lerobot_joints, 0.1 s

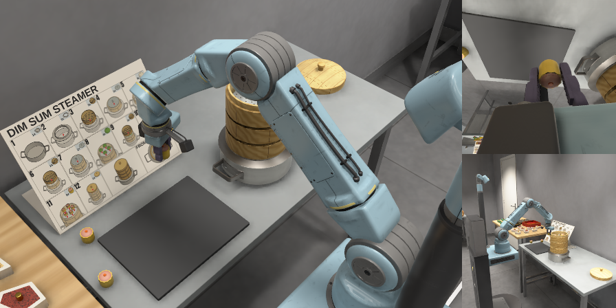R joints -3 43 5 88 -20 57 -25, 633 67 183, 1 0 -100, 34 -94 0, 30. Torso joints 535. Base. Camera -120 596 1085, 49 -51 -70, -72 -70 1
{"j1.pos": -3.5, "j2.pos": 43.1, "j3.pos": 5.1, "j4.pos": 87.7, "j5.pos": -19.8, "j6.pos": 57.1, "j7.pos": -25.1, "grip.pos": 42, "t1.pos": 535.3, "forward.pos": 0.0, "left.pos": 0.0, "turn_left.pos": 0.0}

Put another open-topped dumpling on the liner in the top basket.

{"j1.pos": 0.5, "j2.pos": 38.7, "j3.pos": 5.2, "j4.pos": 89.8, "j5.pos": -20.6, "j6.pos": 60.2, "j7.pos": -29.9, "grip.pos": 41, "t1.pos": 535.2, "forward.pos": 0.0, "left.pos": 0.0, "turn_left.pos": 0.0}
